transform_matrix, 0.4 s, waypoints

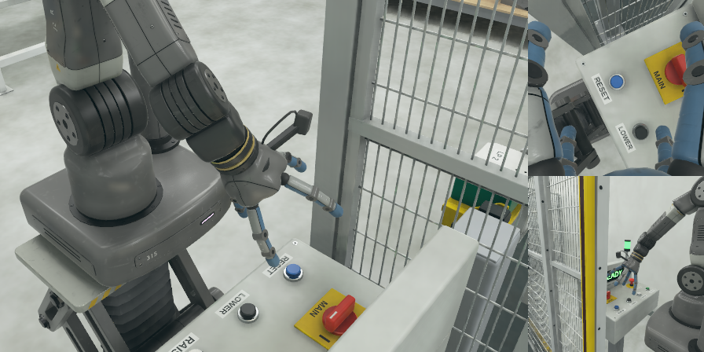R 299 88 1090, 22 48 -85, 37 -85 -38, 126, tips 0 -73 123, 73 0 123, 0 72 123, -73 0 123. Camera 648 -358 1568, -53 60 -60, 75 66 0
matrix: 0.900 0.374 0.222 0.299 0.233 -0.847 0.478 0.088 0.367 -0.378 -0.850 1.090; gripper: 0.126; thumb: 0.000 -0.073 0.123; index: 0.073 0.000 0.123; middle: 0.000 0.072 0.123; ring: -0.073 0.000 0.123

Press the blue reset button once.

done
